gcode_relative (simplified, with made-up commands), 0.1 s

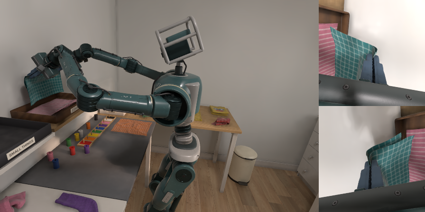R 711 -27 536, 85 1 -53, -53 0 -85, 2. L 714 165 532, 84 0 -54, 54 -1 84, 2. Base. Camera 19 927 732, 10 -93 -35, -99 -13 6

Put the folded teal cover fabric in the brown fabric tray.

T1 G91 G1 X7.9 Y-0.1 Z-2.3 A0.0 B0.0 C0.0 S0.0
T2 G91 G1 X8.0 Y0.0 Z-2.4 A0.0 B0.0 C0.0 S0.0
